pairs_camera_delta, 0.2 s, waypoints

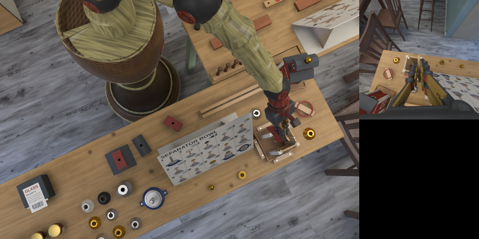R 392 50 1187, 33 54 77, -81 58 -6, 5. Base. Camera 1511, 0 -12 -99

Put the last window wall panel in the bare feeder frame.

position x=+22 y=+34 z=+14 rotation rx=-1.4 ry=+1.5 rz=+9.4 grip=-5 | base forward=+0 left=+0 turn_left=+0.0
